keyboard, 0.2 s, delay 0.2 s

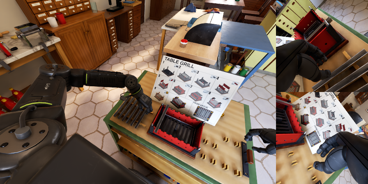R 414 427 125, -1 99 11, -10 -11 99, 18, tips 13 24 104, 20 55 106, 6 55 106, -8 34 55, -18 33 49. L 36 552 341, 0 100 0, -87 0 49, 20, tips 13 -23 105, 20 -56 106, 5 -55 105, -8 -34 55, -18 -33 50. Base. Head 29 49. Camera 641, 0 75 66, 100 0 0

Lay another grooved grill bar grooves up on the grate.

L> f1 x1
